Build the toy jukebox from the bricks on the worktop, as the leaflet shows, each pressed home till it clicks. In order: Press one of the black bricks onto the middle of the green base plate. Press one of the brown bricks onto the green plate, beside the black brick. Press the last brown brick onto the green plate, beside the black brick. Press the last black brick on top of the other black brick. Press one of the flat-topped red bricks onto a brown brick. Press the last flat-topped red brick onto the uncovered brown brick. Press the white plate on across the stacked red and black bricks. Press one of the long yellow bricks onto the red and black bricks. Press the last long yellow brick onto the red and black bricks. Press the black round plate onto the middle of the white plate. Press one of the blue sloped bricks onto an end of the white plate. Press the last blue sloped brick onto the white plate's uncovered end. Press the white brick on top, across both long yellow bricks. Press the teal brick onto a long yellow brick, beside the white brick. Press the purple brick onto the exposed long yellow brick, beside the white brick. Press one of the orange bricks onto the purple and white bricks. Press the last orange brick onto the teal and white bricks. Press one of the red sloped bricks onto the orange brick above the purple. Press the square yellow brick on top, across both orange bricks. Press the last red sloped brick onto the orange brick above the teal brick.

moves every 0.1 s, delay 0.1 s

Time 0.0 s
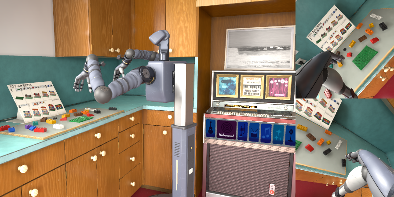C508 R447532757500600500423500564096t515488623i521606624m504606625r487607622l472604602e513487808 L399544678500600500577500436096t515512623i521394624m504394625r487393622l472396602e442543602

hold
B500500503
B500500509
B500500519
B500500529
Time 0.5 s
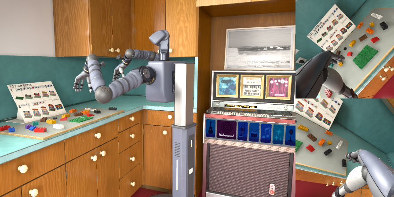C508 R446532755500600500422500563096t515488623i521606624m504606625r487607622l472604602e511487808 L400544676500600500578500437096t515512623i521394624m504394625r487393622l472396602e443543601

L500500498 B500500538
B500500545
R500500499 B500500553
R500500499 B500500560
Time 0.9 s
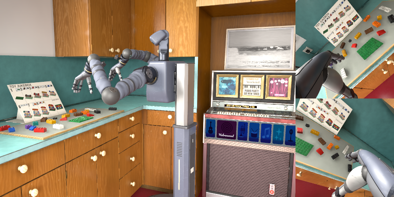C508 R440532744500600500415500553096t515488623i521606624m504606625r487607622l472604602e500487804 L403544659500600500585500447096t515512623i521394624m504394625r487393622l472396602e454543591

L501500499 B500500566
B500500571
B500500576
B500500579
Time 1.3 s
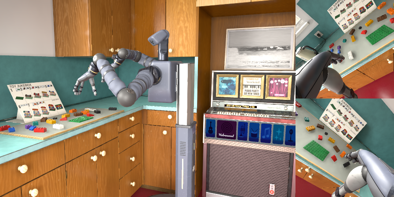C508 R432532722500600500406500535096t515488623i521606624m504606625r487607622l472604602e480487794 L414544632500600500594500465096t515512623i521394624m504394625r487393622l472396602e476543576

B500500581
B500500582
B500500582
B500500581
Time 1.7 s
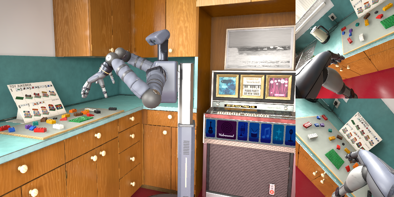C508 R429532696500600500401500511096t515488623i521606624m504606625r487607622l472604602e458487777 L433544603500600500599500489096t515512623i521394624m504394625r487393622l472396602e507543564

B500500579
B500500575
B500500570
B500500565
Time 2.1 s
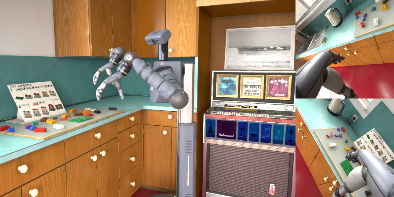C508 R433532670500600500401500488096t515488623i521606624m504606625r487607622l472604602e441487755 L458544581500600500599500512096t515512623i521394624m504394625r487393622l472396602e539543560

B500500559
B500500552
B500500544
L499499501 B500500535
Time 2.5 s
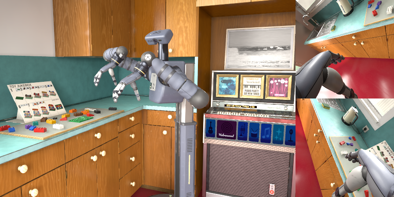C508 R439532652500600500404500471096t515488623i521606624m504606625r487607622l472604602e432487736 L479544569500600500596500529096t515512623i521394624m504394625r487393622l472396602e563543562

B500500526
B500500517
R499500502 L498500501 B500500508
B505500502
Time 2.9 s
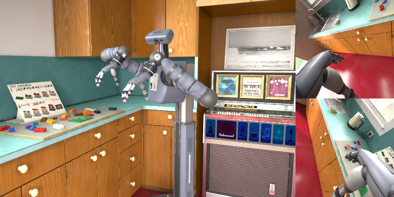C508 R442532645500600500407500464096t515488623i521606624m504606625r487607622l472604602e429487727 L488544565500600500594500535096t515512623i521394624m504394625r487393622l472396602e574543565

B515500500
B527500499
B539500499
B549500499
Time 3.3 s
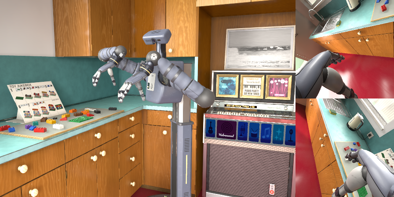C508 R436532643500600500407499464096t515488623i521606624m504606625r487607622l472604602e424487725 L481544562500600500593500535096t515512623i521394624m504394625r487393622l472396602e569543563

B557500500
B562500500
B565500500
B565500500
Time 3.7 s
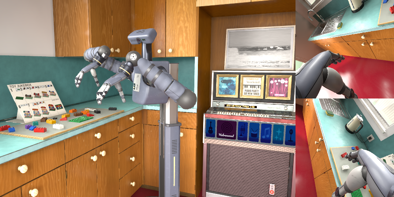C508 R411532634500600500407500464096t515488623i521606624m504606625r487607622l472604602e402487717 L457544553500600500594500535096t515512623i521394624m504394625r487393622l472396602e547543554

L500500500 B562500500
B557500500
B549500499
B540500499
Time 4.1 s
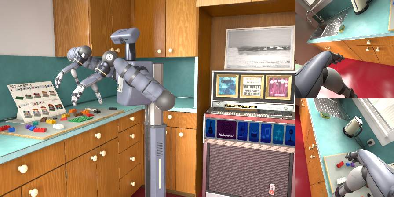C508 R386533624500600500407500464096t515488623i521606624m504606625r487607622l472604602e377487707 L432545544500600500594500535096t515512623i521394624m504394625r487393622l472396602e522543545

B529500500
B516500500
B505500498
B500500491
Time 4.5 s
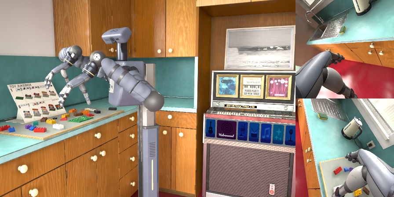C508 R376533621501600500406501465096t515488623i521606624m504606625r487607622l472604602e364487703 L421545540501600500594499535096t515512623i521394624m504394625r487393622l472396602e509543540

B499500480
B499500467
R496501501 L496500501 B500500456
B500500447
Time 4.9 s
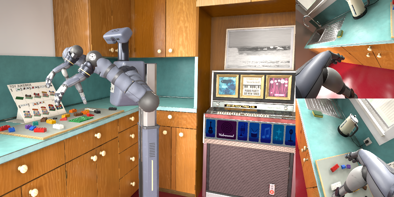C508 R374532628500600500404500471096t515488623i521606624m504606625r487607622l472604602e366487709 L414544544500600500596500529096t515512623i521394624m504394625r487393622l472396602e502543538

R499500502 B500500439
L501499502 B500500432
B500500427
R500500501 L499500501 B500500423
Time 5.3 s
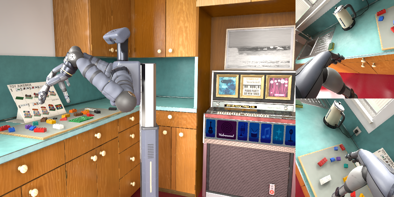C508 R367532648500600500401500490096t515488623i521606624m504606625r487607622l472604602e375487728 L390544559500600500600500510096t515512623i521394624m504394625r487393622l472396602e478542535

B500500421
B500500421
B500500423
B500500426
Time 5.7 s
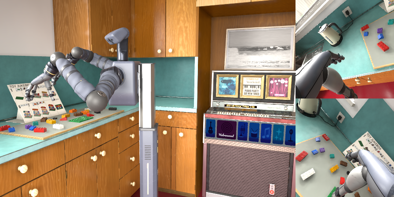C508 R364532674500600500401500513096t515488623i521606624m504606625r487607622l472604602e390487750 L366544582500600500599500486096t515512623i521394624m504394625r487393622l472396602e446542538

B500500431
B500500437
B500500445
B500500455
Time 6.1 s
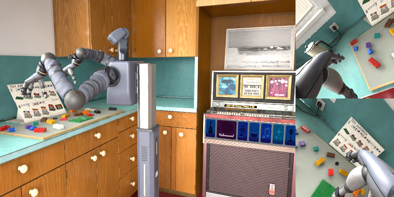C508 R367532696500600500406500533096t515488623i521606624m504606625r487607622l472604602e408487766 L350544606500600500594500467096t515512623i521394624m504394625r487393622l472396602e419542547

L501500499 B500500466
B500500477
R500499498 L501500498 B500500488
hold
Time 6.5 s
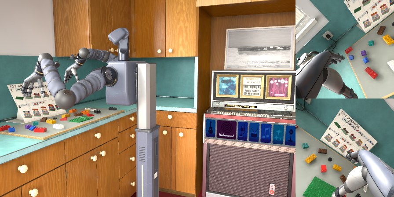C508 R370532706500600500409500542096t515488623i521606624m504606625r487607622l472604602e419487772 L344544617500600500591500458096t515512623i521394624m504394625r487393622l472396602e406542554

R500500498
L500500499
hold
hold
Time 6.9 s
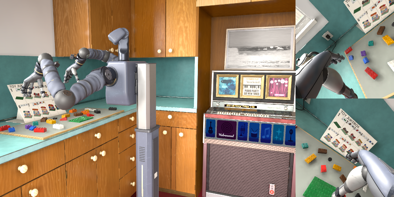C508 R370532706500600500409500542096t515488623i521606624m504606625r487607622l472604602e420487772 L344544617500600500591500458096t515512623i521394624m504394625r487393622l472396602e405543555

hold
hold
R501501498498500499500
R503503496496500498500
R506505495493500497500e503501505
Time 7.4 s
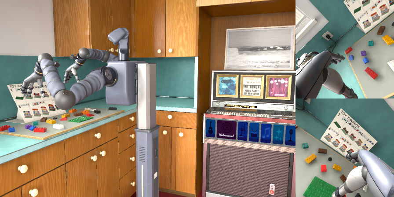C508 R370532706501600499409501542096t515488623i521606624m504606625r487607622l472604602e419487772 L344544617500600500591500458096t515512623i521394624m504394625r487393622l472396602e405543555

R508506492490499496500e505500507
R510507489487500494500e504503508
R513508486484500492500e504505509
R515507483481501491500e506505511
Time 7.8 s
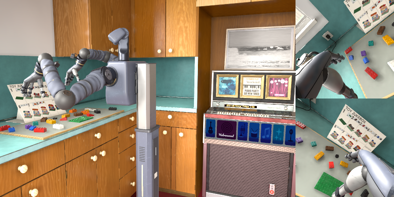C508 R374535701507599485409513540096t515488623i521606624m504606625r487607622l472604602e421488775 L344544617500600500591500458096t515512623i521394624m504394625r487393622l472396602e405543555

R518505481479502490500e507506513
R520501479476503488500e508508514
R522497477473505486500e509508515
R522491476470507484500e511509517
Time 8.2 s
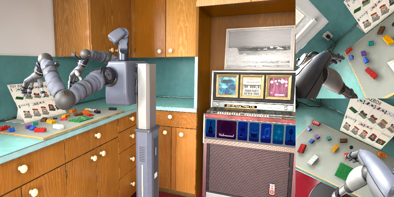C508 R382537692521587456414538535096t515488623i521606624m504606625r487607622l472604602e423491780 L344544617500600500591500458096t515512623i521394624m504394625r487393622l472396602e405543555

R522484476468508483500e512510518
R520477477466510481500e513512519
R517470479464513479500e515512519
R511463484462516477500e517512519
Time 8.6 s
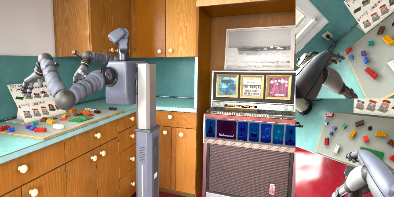C508 R391529680531551419432571519096t515488623i521606624m504606625r487607622l472604602e428495787 L344544617500600500591500458096t515512623i521394624m504394625r487393622l472396602e405543555

R505457491461518475500e518514519
R496452499460520472500e518515519
R487451508459522470500e518517518
R479452518459523468500e519516517
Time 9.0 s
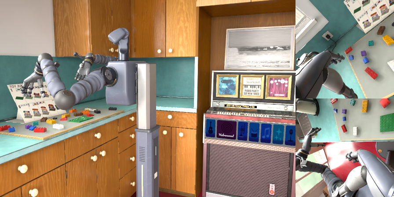C508 R393509675513489401464592485096t515488623i521606624m504606625r487607622l472604602e436500795 L344544617500600500591500458096t515512623i521394624m504394625r487393622l472396602e405543555

R471457529459524465500e519518516
R465465539458525463500e518519514
R461475547457525461500
R460487554455525460500
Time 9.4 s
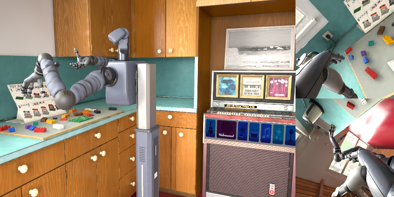C508 R379489687461441429496578438096t515488623i521606624m504606625r487607622l472604602e444506802 L344544617500600500591500458096t515512623i521394624m504394625r487393622l472396602e405543555

R461499560454524459500
R465511562453522460500e512520507
R471521562451522462500e511521507
R478530561450522464500e509521505
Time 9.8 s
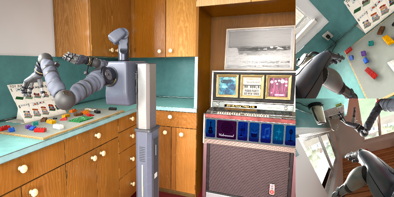C508 R361488714411455491499522402096t515488623i521606624m504606625r487607622l472604602e450514806 L344544617500600500591500458096t515512623i521394624m504394625r487393622l472396602e405543555

R486538559450522466500e510521504
R493544555450523469500e509520503
R501548550451525472500e509517503
R508550545454526474500e508516502
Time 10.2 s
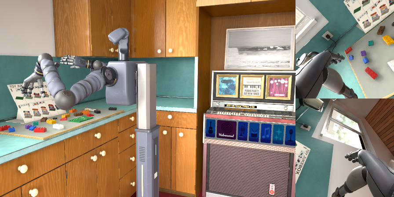C508 R353506741407516534462460417096t515488623i521606624m504606625r487607622l472604602e454523808 L344544617500600500591500458096t515512623i521394624m504394625r487393622l472396602e405543555

R515550541457527477500e510514502
R520549536460528480500
R525546531464529482500
R528544527468530483500
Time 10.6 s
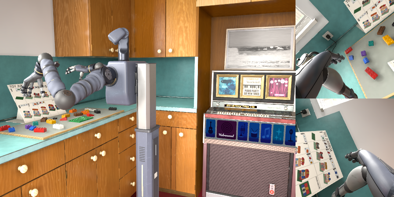C508 R360529759438569537422443474096t515488623i521606624m504606625r487607622l472604602e459530809 L344544617500600500591500458096t515512623i521394624m504394625r487393622l472396602e405543555

R530540524472530485500
R532536520476528486500
R532531517480527488500
R532526515483526489500
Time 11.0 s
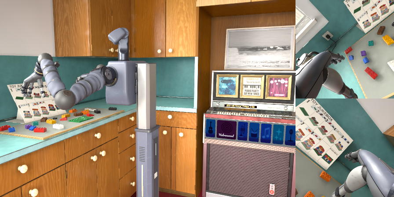C508 R374548769470593521412464532096t515488623i521606624m504606625r487607622l472604602e463535809 L344544617500600500591500458096t515512623i521394624m504394625r487393622l472396602e405543555

R530523512487524490500
R528519510490522491500
R525515508492519492500
R522511507494516493500
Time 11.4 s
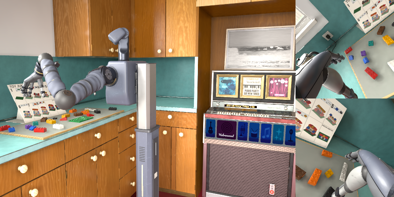C508 R388559774489599507427487567096t515488623i521606624m504606625r487607622l472604602e466538809 L344544617500600500591500458096t515512623i521394624m504394625r487393622l472396602e405543555

R519509506496514495500
R515507505497511496500
R510505503498507497500
R506502502498504498500
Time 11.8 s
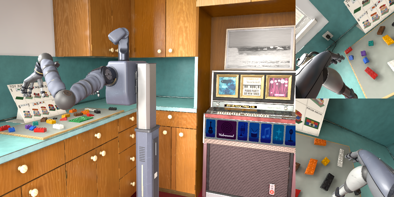C508 R397563777498600501442498582096t515488623i521606624m504606625r487607622l472604602e468539809 L344544617500600500591500458096t515512623i521394624m504394625r487393622l472396602e405543555

R503501501499502499500
R501500500500501499500
hold
hold
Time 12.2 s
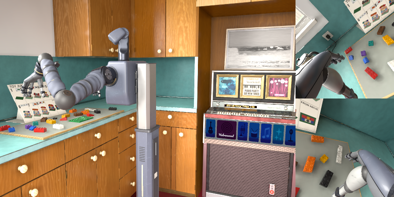C508 R399564777500600500446500584096t515488623i521606624m504606625r487607622l472604602e469539809 L344544617500600500591500458096t515512623i521394624m504394625r487393622l472396602e405543555

hold
hold
Ri501500500r500489501l500498501
Ri502500500m501500500r500458494l502476507
Rm502500500r502436467l506446496
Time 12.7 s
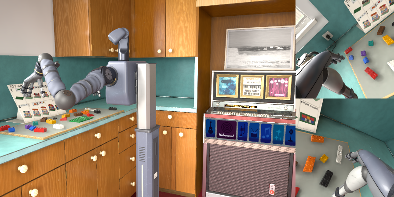C508 R399564777500600500446500584096t515488623i522606624m504606625r487600622l472603603e468539809 L344544617500600500591500458096t515512623i521394624m504394625r487393622l472396602e405543555

Ri502500500m502500500r503448447l507438468
Rr502476453l504461454
Rl502487465
Rr500500493l501500485
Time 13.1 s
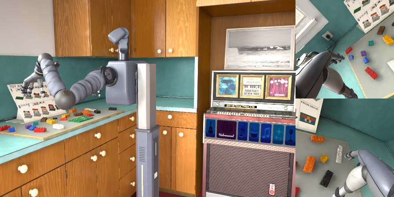C508 R399564777500600500446500584096t515488623i524605624m506606625r490540571l478538570e468539809 L344544617500600500591500458096t515512623i521394624m504394625r487393622l472396602e405543555

Rt500501500i500499500m500499500r500500497l501500494
R500508500t500505501i500492501m500495500
R500521500i500492501e508499502
R500533501t500507501m500495500e510502501
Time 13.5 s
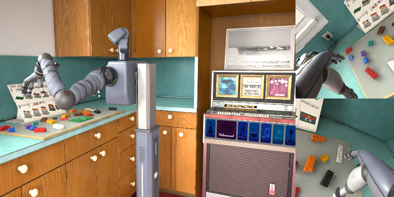C508 R399566777500600500446500584096t515491624i524600625m506604625r490540566l479539561e469539809 L344544617500600500591500458096t515512623i521394624m504394625r487393622l472396602e405543555

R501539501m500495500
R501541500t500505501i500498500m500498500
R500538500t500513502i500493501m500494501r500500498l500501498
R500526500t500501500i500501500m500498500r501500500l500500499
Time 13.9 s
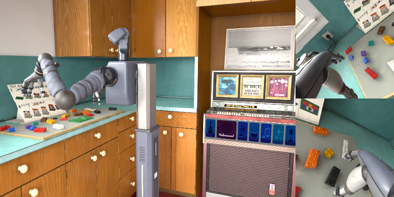C508 R399583777501600500446500584085t515497625i524596625m506599625r490540566l479539560e473543809 L344544617500600500591500458096t515512623i521394624m504394625r487393622l472396602e405543555

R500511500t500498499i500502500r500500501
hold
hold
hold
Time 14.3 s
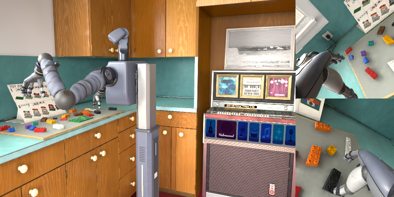C508 R399588777500600500446500584084t515498624i524597626m506597625r490540566l479539559e474545808 L344544617500600500591500458096t515512623i521394624m504394625r487393622l472396602e405543555

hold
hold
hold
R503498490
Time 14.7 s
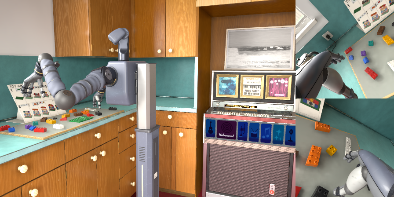C508 R399588777500600500446500584084t515497624i524597626m506597625r490540566l479539559e474545809 L344544617500600500591500458096t515512623i521394624m504394625r487393622l472396602e405543555

R507497479500501500500
R510498466
R512499459500502500500e470509491
R511502462e468499493
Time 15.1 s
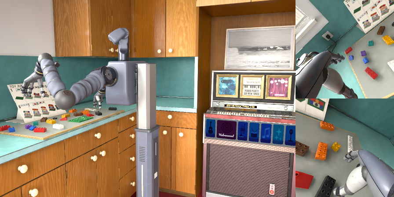C508 R402587766500600500447500585084t515497624i524597626m506597625r490540566l479539559e469549807 L344544617500600500591500458096t515512623i521394624m504394625r487393622l472396602e405543555

R508503473e472487497
R505503486e483488499
Re494494500
hold
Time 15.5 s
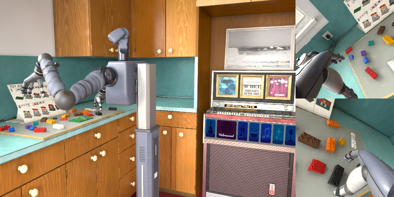C508 R405588757500600500448500585084t515497624i524597626m506597625r490540566l479539559e458546805 L344544617500600500591500458096t515512623i521394624m504394625r487393622l472396602e405543555

hold
hold
hold
R500510500t500504500i500496500m500495500e500498501
R501519501e501497501
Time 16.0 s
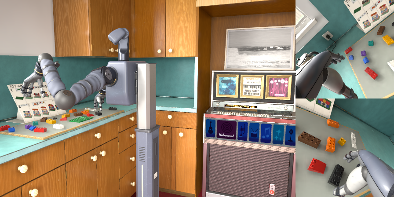C508 R405588757500600500447500585084t515497624i524597626m506597625r490540566l479539559e458546805 L344544617500600500591500458096t515512623i521394624m504394625r487393622l472396602e405543555

R500521501i500496500e502500501
R500519501t500509501i500498500m500497500r500500499
R501515500t500501500i500499500m501500500
R500510500
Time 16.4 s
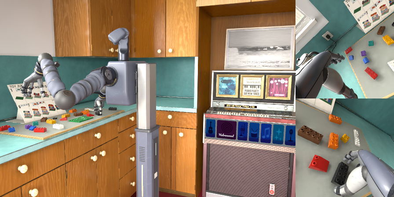C508 R405596757500600500448500585075t515502624i524592626m506592625r490540566l479539559e459546805 L344544617500600500591500458096t515512623i521394624m504394625r487393622l472396602e405543555

R500508499
R500510499t500496500
Rm501502501r500500501
Rt501496500m501503501
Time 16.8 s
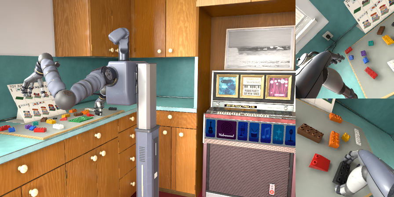C508 R405597757499600500448500585072t514504624i524592626m506591625r490540566l479539559e459547805 L345544617500600500591500458096t515512623i521394624m504394625r487393622l472396602e405543555

R501510499t501495500
hold
R501509499t501502500i500497500m501497501
R501501499t501504500i500496500m501495501
R501494499
R500493499t500504500i500496500
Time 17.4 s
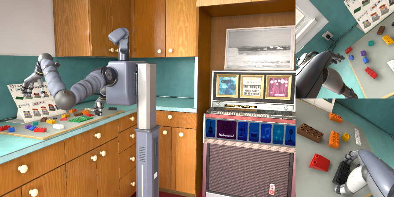C508 R405597757500600500448500585070t515505624i524590626m506591625r490540566l479539559e459547805 L345544617500600500591500458096t515512623i521394624m504394625r487393622l472396602e405543555

R500495499t500504500i500496500m500495500
Rt500504500i500496500m500495500
Rt500499500i500496500m500499500
Ri500496500
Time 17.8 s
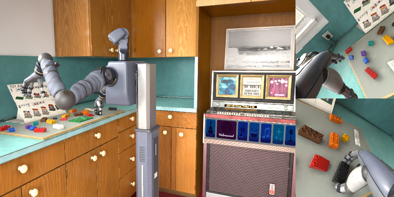C508 R405595757500600500448500585061t515508624i524585626m507584626r490540566l479539559e459546805 L344544617500600500591500458096t515512623i521394624m504394625r487393622l472396602e405543555

Rt500505500i500499500m500497499r500500499
R500495500t501516499i500496500m500492499r500500497l500501498
R500489500t501526497i499492499m499489498l501500497
R500481500t501526497i499489499m499488498r500500497l501501497e495486503
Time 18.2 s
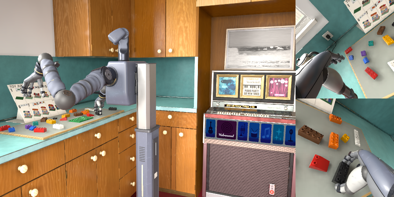C508 R405595757500600500447500585060t515508624i524584626m507583625r490540565l478539559e459546805 L344544617500600500591500458096t515512623i521394624m504394625r487393622l472396602e405543555

R500475499500498500500t501526496i499487499m499485497r500500497l501501497e491475503
R497478494500491500500m500485497r500500497e491469504
R493485487500483500500r500500497l500500498e493475503
R490491479500472500500r500500497l500500498e498484502
